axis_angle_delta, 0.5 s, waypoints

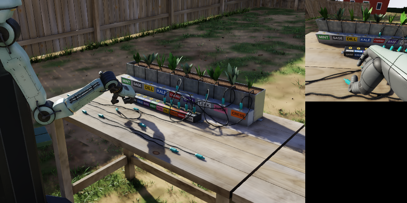R 249 490 55, -50 13 -86, 26 97 0, 21, tips 22 28 129, 22 85 130, 8 52 90, -14 48 80. Base. Camera 1554 -627 760, -64 67 -38, 73 68 -3

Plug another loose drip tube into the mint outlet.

position: 0.9 -3.0 -1.5; rotation: 0.00 0.01 -1.00 6.1; gripper: 2.2; index: 0.0 0.0 0.0; middle: 0.0 0.0 -0.1; ring: 0.0 0.0 0.0
base: 0.0 0.0 0.0
